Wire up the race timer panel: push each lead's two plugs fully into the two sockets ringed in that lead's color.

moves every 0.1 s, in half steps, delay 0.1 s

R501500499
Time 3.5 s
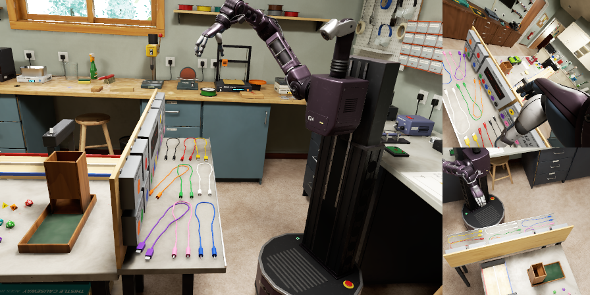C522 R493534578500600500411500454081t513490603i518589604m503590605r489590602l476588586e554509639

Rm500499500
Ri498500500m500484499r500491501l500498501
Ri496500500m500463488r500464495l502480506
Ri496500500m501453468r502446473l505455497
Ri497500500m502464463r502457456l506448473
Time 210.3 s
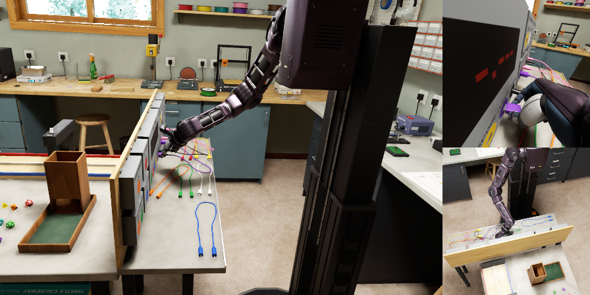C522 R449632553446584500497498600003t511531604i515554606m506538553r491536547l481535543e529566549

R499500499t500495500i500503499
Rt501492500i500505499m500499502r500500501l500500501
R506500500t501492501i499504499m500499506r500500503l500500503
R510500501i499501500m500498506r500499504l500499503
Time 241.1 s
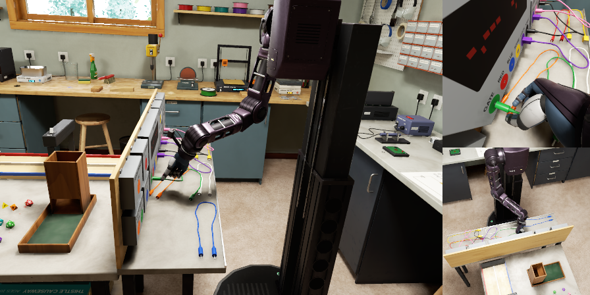C522 R458633504445569454492550586007t513526605i513554605m505536562r492534555l482533550e536578544

Rt500504500
Rt500504500i501495500
Rt500505500i501495500
Rt500505500i501495500
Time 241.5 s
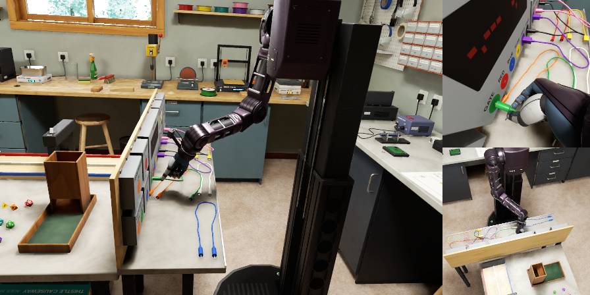C522 R458633504445569454491550586000t513530605i513549605m505536562r492534555l482533550e536578544

Rt500503499i500498499
Rt501508497i501492497m500500499r500500499l500500499
Rt501516494i502484494m500500497r500500497l500500498
Rt502518493i503483493
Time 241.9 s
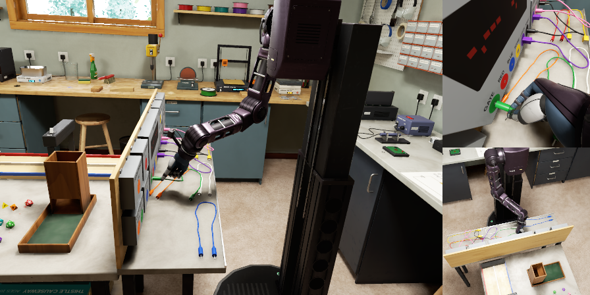C522 R458633504445569454491550586000t513532605i513548605m505536562r492534555l482533550e536578544

Rm500500497l501500498
Rm500500497r500500498l501500498
Rr500500498
Rm500500497r500500498l500500498
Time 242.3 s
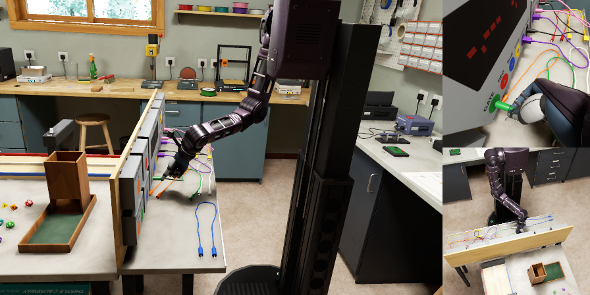C522 R458633504445569454492550586000t513533605i514546605m505537558r492534552l483533547e536578544

hold
Rm500500497r500500498l500500498
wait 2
Rm500501498r500501498l500501499
R499498499
R496498499
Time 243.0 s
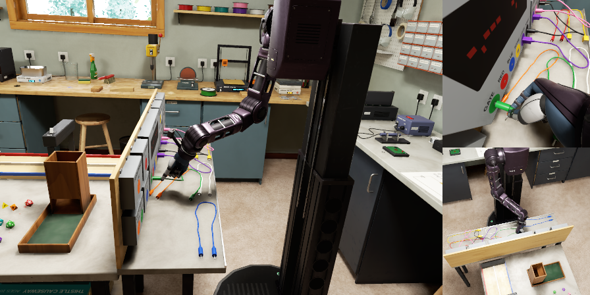C522 R458633504445569454492550586000t513533605i514546605m506537553r492534548l482534544e536578544

R490496496
R484496494
R480496493500502500500r499501499l500501499
R476498494
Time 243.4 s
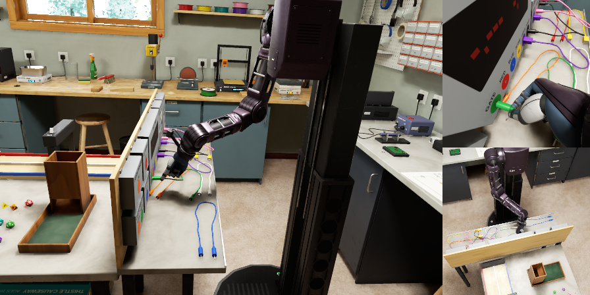C522 R457632503445570454492550586000t512534604i513547606m506538553r492534548l482534544e535578544

R474498493
R476496494
R476496494
hold
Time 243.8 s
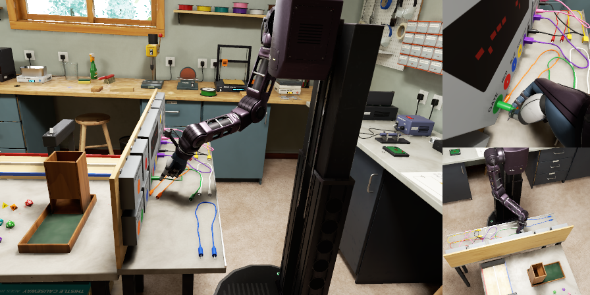C522 R456632503445570455493550586000t511534604i513548606m506538553r491535547l482535543e533577542

hold
R480498496
R489498498
R493498499
R494500500
R496500502
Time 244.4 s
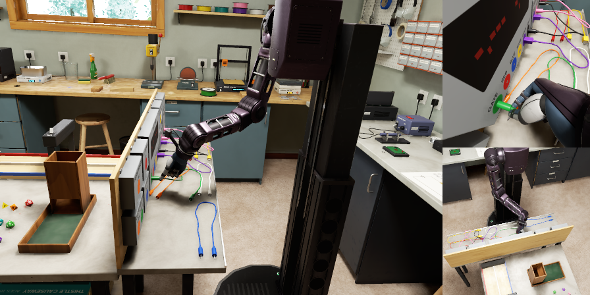C522 R456632503445570455493550586000t511534604i513547606m506538553r491535547l482535543e534577542

Re495500509
hold
hold
hold
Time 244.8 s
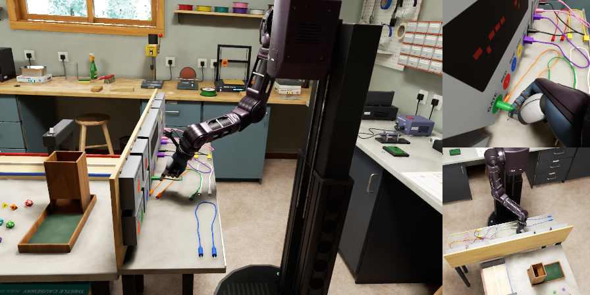C522 R457633503445570454493551586000t512534604i513547606m506538553r491535547l482535543e534577544

R497498500t503514495i503485494m500500501r500501500l500500501
R501498499t502504498i501494498m500498503r500500501l501499503
R501494501t501493500i499505500m500500505r500499505l501498506
R503488505501498501500t500490500i498508500m500499507r500499507l500499504
R512476513503496503500t500489500i499508499m500500504r500499506
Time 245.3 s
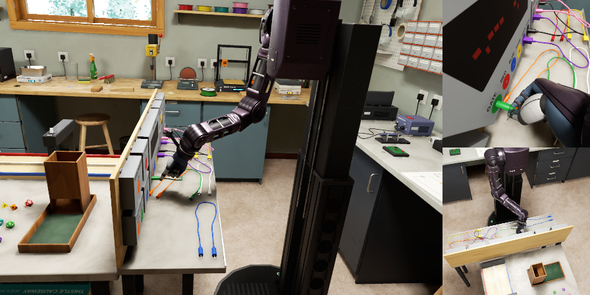C522 R457632503445570454493551586000t513532604i514549606m506536556r491535549l482534545e534578544

R522468520506490502500t500493500l500500501
R535472521510480506500t500498500i500502500m500500502r500500502l500500501
R543482514515472510500
R545494510518468510500l500500501
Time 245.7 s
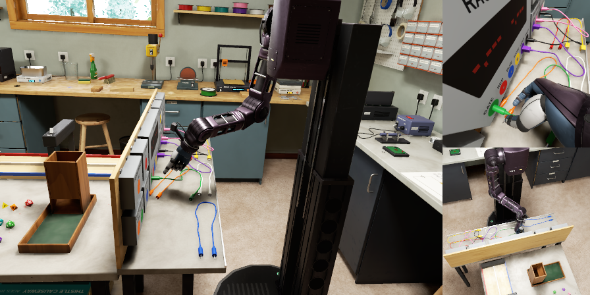C522 R461627507446570453485547587011t513523604i513556605m506536560r491534555l482533548e539579550

R544498507518466510500m500500501e524498554
R539504508518464510500l501500501
R537508509518464513500
R535512509518466513500
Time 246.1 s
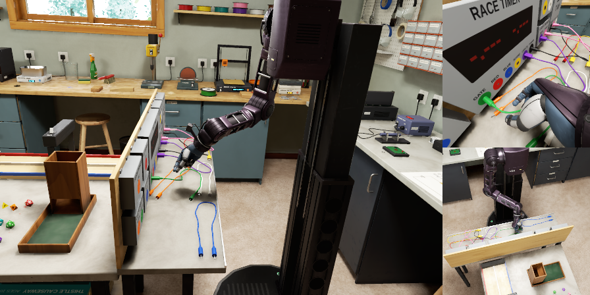C522 R470626509452572450462534586011t513523604i513556605m506536562r491534555l482533549e544579560

R533516508519466512500l500499501
R529518507519466512500
R529520507518464510500
R529522507518464510500
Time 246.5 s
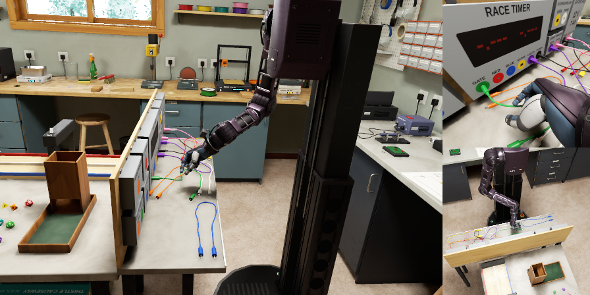C522 R476629511458575449440519578011t513523604i513556605m506536562r491534556l482533550e548577568

R526524507518466510500e498490536
R524526506519466512500e493490529
R520528502518466513500
R517534496518466510500
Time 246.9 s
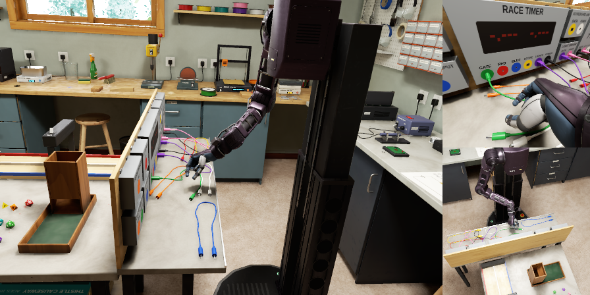C522 R482634512465579449422505562011t513523604i513556605m506536562r491534556l482532550e548575574

R511536494518468510500
R505532491512474508500
R501524490509484505500
R498512493504492501500
